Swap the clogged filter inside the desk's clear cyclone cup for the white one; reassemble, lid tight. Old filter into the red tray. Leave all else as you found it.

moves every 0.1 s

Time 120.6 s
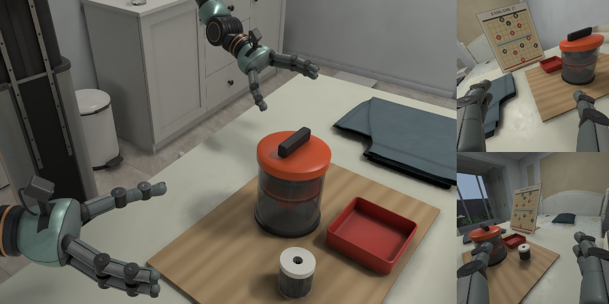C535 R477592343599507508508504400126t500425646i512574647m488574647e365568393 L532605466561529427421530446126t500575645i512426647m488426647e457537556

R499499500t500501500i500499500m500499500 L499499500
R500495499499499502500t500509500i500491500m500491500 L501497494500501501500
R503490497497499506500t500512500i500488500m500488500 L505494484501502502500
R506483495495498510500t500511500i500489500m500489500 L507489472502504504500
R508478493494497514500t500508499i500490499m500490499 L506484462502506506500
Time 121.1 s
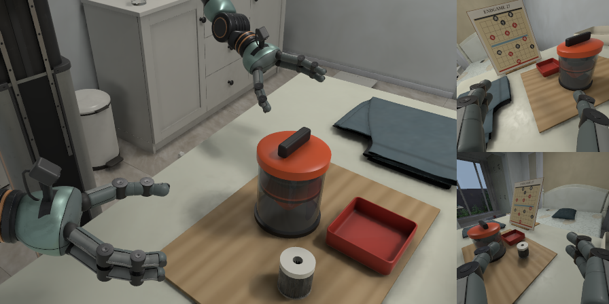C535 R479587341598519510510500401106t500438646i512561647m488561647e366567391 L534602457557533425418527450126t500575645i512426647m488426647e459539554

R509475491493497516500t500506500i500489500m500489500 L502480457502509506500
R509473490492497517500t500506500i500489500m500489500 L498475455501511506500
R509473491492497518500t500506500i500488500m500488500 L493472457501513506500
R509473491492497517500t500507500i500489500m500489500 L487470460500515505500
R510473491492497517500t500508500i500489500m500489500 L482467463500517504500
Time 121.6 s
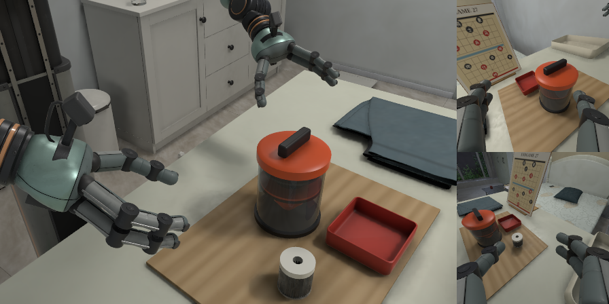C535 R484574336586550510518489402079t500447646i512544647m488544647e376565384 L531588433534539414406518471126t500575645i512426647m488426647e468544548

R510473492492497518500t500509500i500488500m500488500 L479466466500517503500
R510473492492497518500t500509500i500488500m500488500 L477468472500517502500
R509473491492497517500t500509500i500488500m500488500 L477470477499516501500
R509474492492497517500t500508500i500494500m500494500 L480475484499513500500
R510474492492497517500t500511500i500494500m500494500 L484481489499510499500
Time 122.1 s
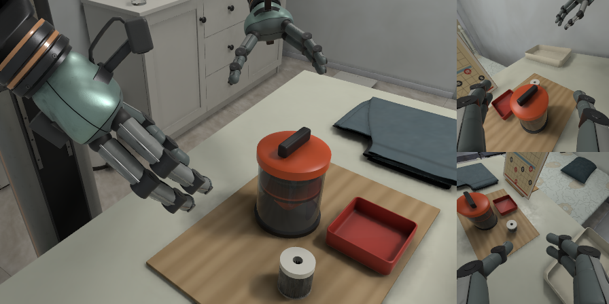C535 R490561331565576504528482406052t500460646i512529647m488529647e399557377 L519573419508540408401516498126t500575645i512426647m488426647e476546543

R509475493493497517500t500512500i500496500m500496500 L491489495499506500500
R509475493493498516500t500512500 L496495498
R507480494494498513500t500508498i500492498m500492498 L498498500500501500500
R505484495495498510500t500504500i500499500m500499500
R501491497497499506500
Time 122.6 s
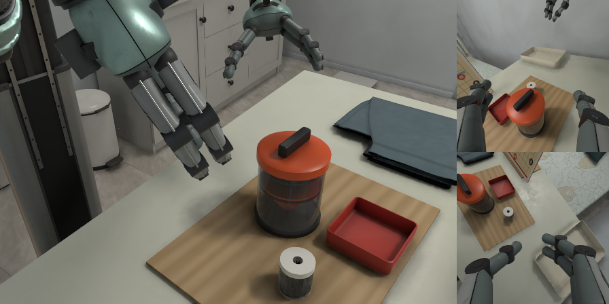C535 R494551327545589497536479409032t500474645i512523646m488523646e418543374 L518571418504539408401516503126t500575645i512426647m488426647e477546542

hold
R498499500
hold
hold
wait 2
R497498500
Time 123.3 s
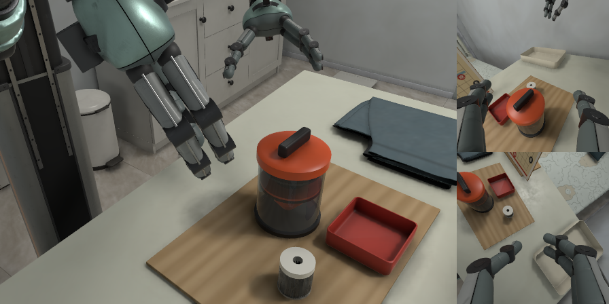C535 R494550327544590497536479409034t500474646i512525647m488525647e419542374 L518571418504539408401516503126t500575645i512426647m488426647e477546542

L498498501
hold
hold
hold
B499500504
B496499516
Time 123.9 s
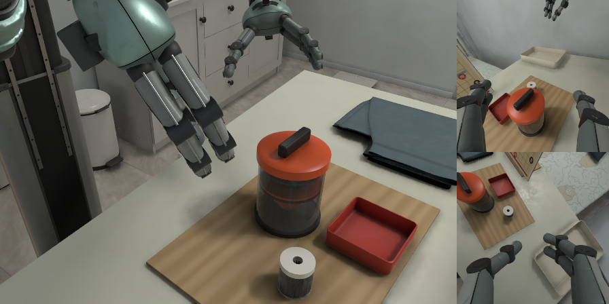C535 R495550328544590498537479409034t500474646i512525647m488525647e419542374 L518571420505539408401516502126t500575645i512426647m488426647e477545543

B491498531
R498498503 B487497545
B484497556
B482497564
B480496570
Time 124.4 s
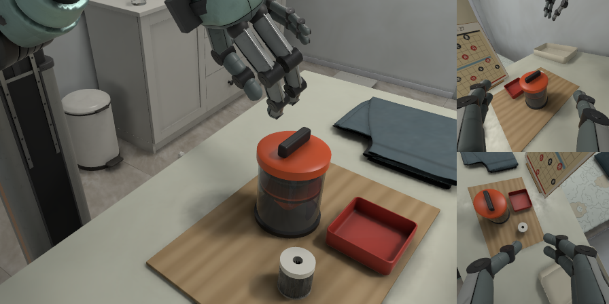C535 R512550355543590506555479419034t500474646i512525647m488525647e428542383 L516571449523539411403516482126t500575645i512426647m488426647e455545560

B480495571
B481495566
B483496561
B486497552
B489498539
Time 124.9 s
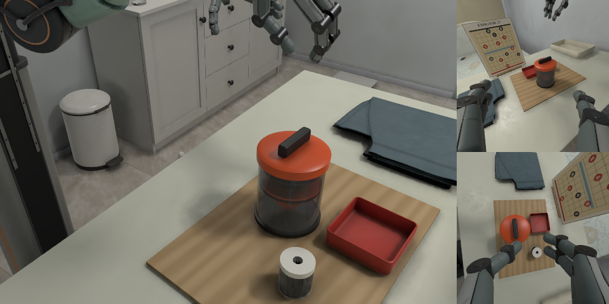C535 R525550388541590516572479433034t500474646i512525647m488525647e437542397 L507571481543539418410516460126t500575645i512426647m488426647e421545575

B493499524
hold
hold
hold
hold
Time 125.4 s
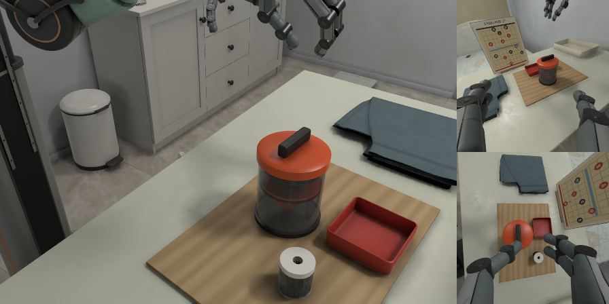C535 R527550392540590517573480435034t500474646i512525647m488525647e439542400 L507571484545539420411516458126t500575645i512426647m488426647e415546577

hold
hold
hold
hold
hold
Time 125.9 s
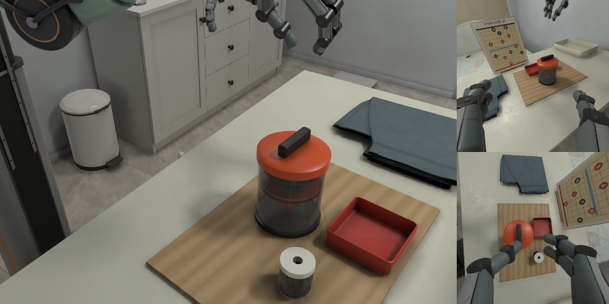C535 R526550392540590517573479435034t500474646i512525647m488525647e439542400 L506571484545539420411516458126t500575645i512426647m488426647e415545577

hold
hold
R498503500e500504500 L498503500e500506499
R498511500e500511500 L498511500e500513499
R498518500e500518500 L499518500e500520498
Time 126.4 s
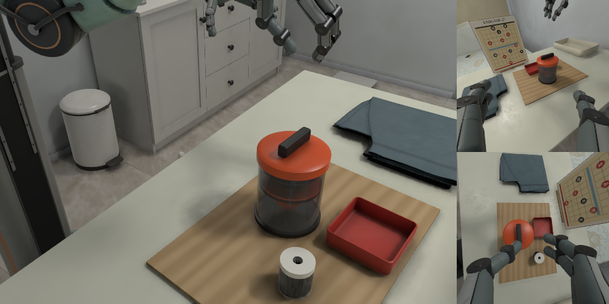C535 R526554392540590517573479435034t500474646i512525647m488525647e438544400 L506575484545539420411516458126t500575645i512426647m488426647e415548577

R499524499e499522500 L499523499e499525496
R499525499e499523500 L499525499e498526496
R498523499e500522500 L499523500e499524497
R498520500e500520500 L498520500e501522499
R498519500e501519499 L498518500e501521499
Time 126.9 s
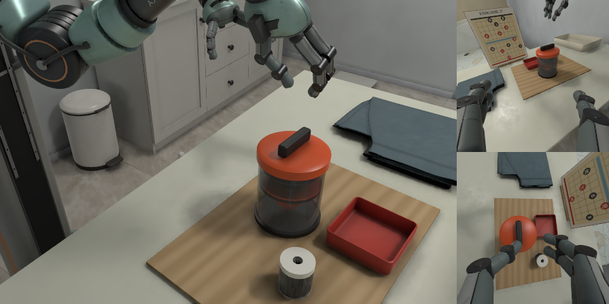C535 R526567392540590517573479435034t500474646i512525647m488525647e438556400 L506588484545539420411516458126t500575645i512426647m488426647e414560576

R499518500e501519499 L499518500e501521499
R499518499e501518499 L499518500e501521499
R499518499e501519499 L499518499e500521499
R498518499e501519499 L499518499e501521500
R498513500e503517499 L499512500e504516504
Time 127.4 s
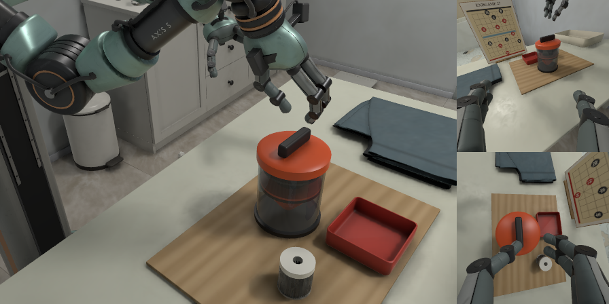C535 R526577392540590517573479435034t500474646i512525647m488525647e438567400 L506598484545539420411516458126t500575645i512426647m488426647e414571576

Re503510499 L498506500e503509504
R499500500 L498501500
hold
hold
hold
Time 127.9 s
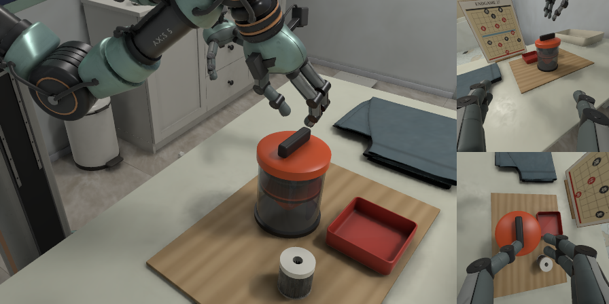C535 R526578392540590517573479435034t500474646i512525647m488525647e439570400 L506599484545539420411516458126t500575645i512426647m488426647e415573577

R501502501499500503500 L504502490499502501500
R502505503497501506500 L509504480498505502500
R502509506496501510500 L514507469496508502500
R501512510495500513500 L517509462495511503500
R501513512494500515500 L519509457495512504500
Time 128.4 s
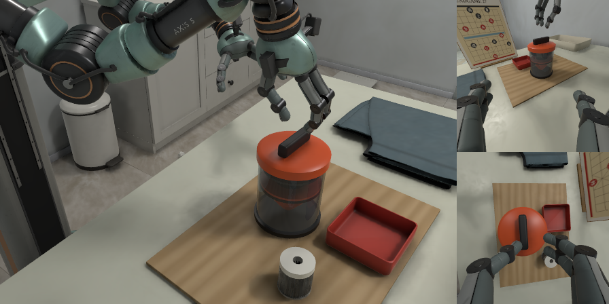C535 R527583396524596510576488436034t500474646i512525647m488525647e443565404 L513603469532535412405510470126t500575645i512426647m488426647e420589555

R501513512494500515500 L519510456495512504500
R500513512494500514500 L518510455495512504500
R499511510495500512500 L517510455495512503500
R499508507496500509500 L515510459496510503500
R498505505497500506500 L512510461497507502500
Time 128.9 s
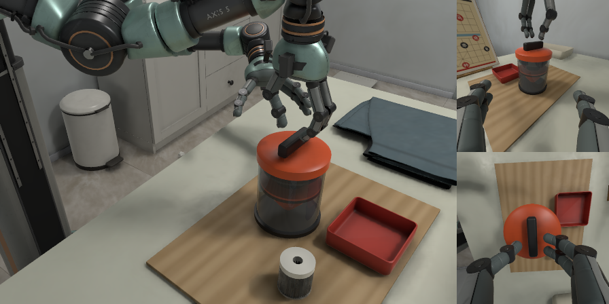C535 R527590401502600501577499437034t500474646i512525647m488525647e450555409 L523609445510527404400501490126t500575645i512426647m488426647e438593525

R498502503499500503500 L508510463499505502500
L505510466499503501500
L503510468
L501511469
L500509474501500500500
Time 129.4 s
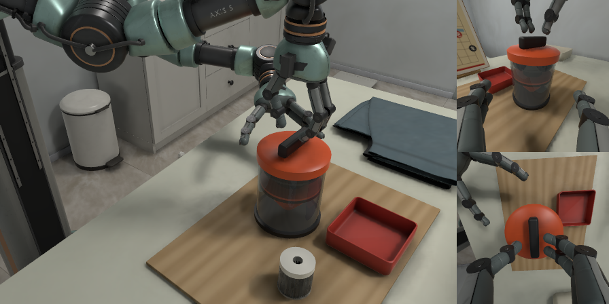C535 R527590401500600500577500436034t500474646i512525647m488525647e450554409 L526615427506525403400500494126t500575645i512426647m488426647e447589509

L500506480
L500503490
hold
hold
hold
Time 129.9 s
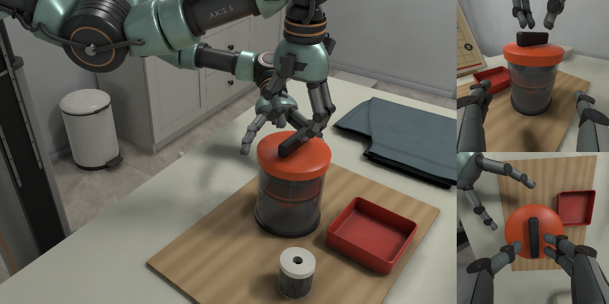C535 R527590401500600500577500437034t500474646i512525647m488525647e450554409 L526616423505526404400500494126t500575645i512426647m488426647e448588505

hold
hold
L499502489
R499500500 L500504477
R499504500 L501505470
R499508500 L501507469
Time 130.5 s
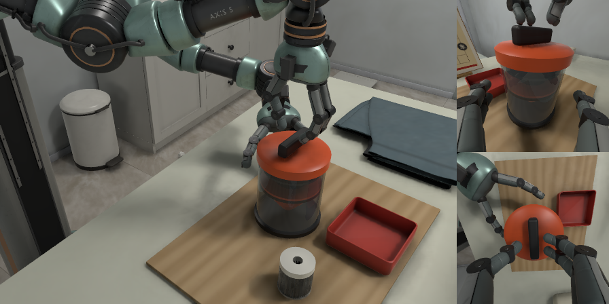C535 R527591401500600500577500437034t500474646i512525647m488525647e450554409 L527619413505526404400500495126t500575645i512426647m488426647e451585499

R498511501 L501506474
R498510501 L500504480
R499509501 L500503484
R499508501 L499502486
R498506501 L499501492
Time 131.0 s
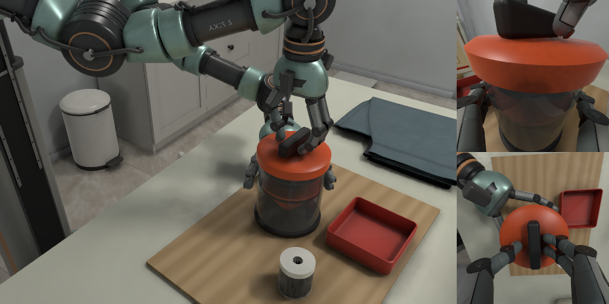C535 R527597402500600500577500437034t500474646i512525647m488525647e449556409 L527621403505526404400500495126t500575645i512426647m488426647e456579492

L499499498
hold
Rt500505500i500495500m500495500 Lt500496500i500504500m500504500
Rt500506500 Lt500488500i500512500m500512500
Rt500506500i500494500m500494500 Lt500488500i500512500m500512500
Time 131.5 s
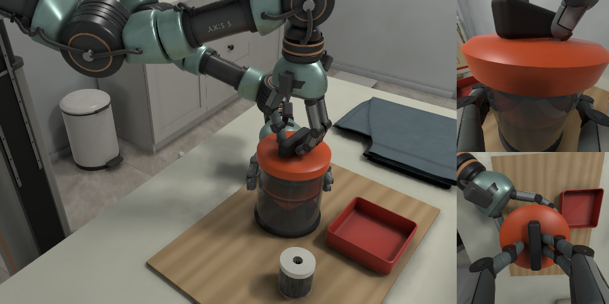C535 R527597402500600500577500437026t500478646i512521647m488521647e449556409 L527621403506526404400500494116t500567646i512434647m488434647e457579492

Rt500506500i500494500m500494500 Lt500490500i500511500m500511500
Rt500506500i500494500m500494500 Lt500496502i500503501m500502501
Rt500506500i500499500m500494500 Lt500484505i500513504m500513504
Rt500506499m500499499 Lt500469504i500523504m500523504
Rt500506499m500500499 Lt500465502i500527503m500527503
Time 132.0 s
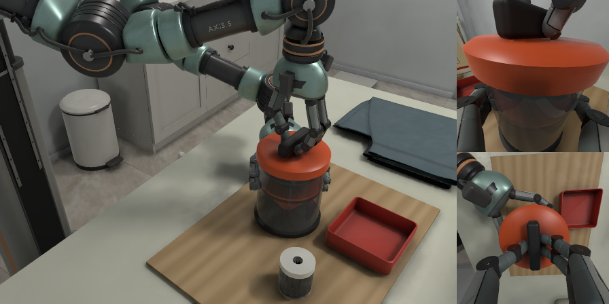C535 R527597402500600500577500436016t500485646i512519647m488518647e449556409 L527621403505526404400500495111t500564647i512436647m488436648e457579492

Rt500506498i500493498m500493498 Lt500464500i500529501m500529501
Rt500516492i500483494m500483494
Rt500526485i500475489m500474489
Rt500529483i500474488m500473488 Li500529502
Rt500528483
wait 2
R498499500500495500500
R498499500500488500500
